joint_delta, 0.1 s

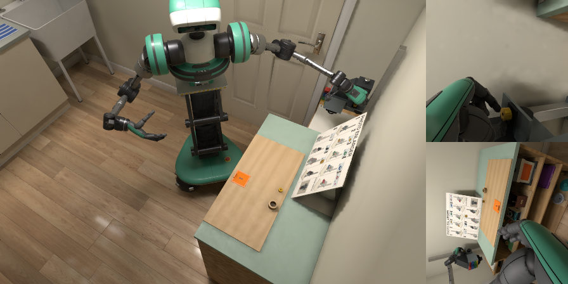R joints -10 37 30 114 115 -89 65, 347 -248 1103, -22 96 16, 71 27 -65, 96, tips 15 -12 123, 21 106 124, 4 106 125, -13 107 122, -28 104 102. L joints -28 61 40 80 26 -51 -3, 311 808 954, -25 59 -77, -91 -41 -2, 7, tips 14 -32 124, 15 -64 125, 6 -44 74, -10 -40 66, -22 -39 59. Torso joints 317. Base. Camera 1199 -113 2064, -59 8 -81, 19 98 -4

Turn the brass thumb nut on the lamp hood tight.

R501500499500499501501500t500500500i500500500 L500500500499500501499501t501502500i501500501m500500500r500500500l500500500
